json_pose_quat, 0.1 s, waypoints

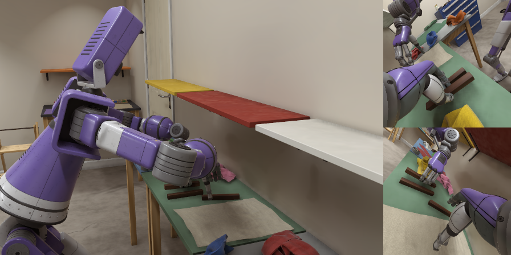R 489 -86 92, 23 11 -97, 43 88 21, 96, tips 15 -12 123, 21 106 124, 4 106 125, -13 107 122. L 438 119 41, 0 0 -100, 11 99 0, 14, tips 15 -30 124, 21 -60 125, 4 -59 125, -13 -58 122. Base. Camera 17 -1287 605, 31 93 -22, 95 -32 -2
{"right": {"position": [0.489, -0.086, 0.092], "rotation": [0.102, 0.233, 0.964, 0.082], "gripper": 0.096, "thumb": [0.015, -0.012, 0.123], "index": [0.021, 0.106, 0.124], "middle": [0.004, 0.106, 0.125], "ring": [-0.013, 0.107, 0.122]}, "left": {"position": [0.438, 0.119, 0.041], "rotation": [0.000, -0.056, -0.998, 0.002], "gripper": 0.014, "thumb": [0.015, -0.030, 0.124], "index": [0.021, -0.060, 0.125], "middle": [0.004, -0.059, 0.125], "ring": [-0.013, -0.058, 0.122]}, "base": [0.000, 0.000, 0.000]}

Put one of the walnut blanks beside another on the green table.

{"right": {"rotation": [0.106, 0.233, 0.963, 0.083]}, "left": {"position": [0.438, 0.118, 0.018], "rotation": [0.000, -0.055, -0.998, 0.001], "gripper": 0.000, "thumb": [0.015, -0.048, 0.118], "index": [0.020, -0.051, 0.122], "middle": [0.004, -0.056, 0.123], "ring": [-0.012, -0.055, 0.121]}, "base": [0.000, 0.000, 0.001]}
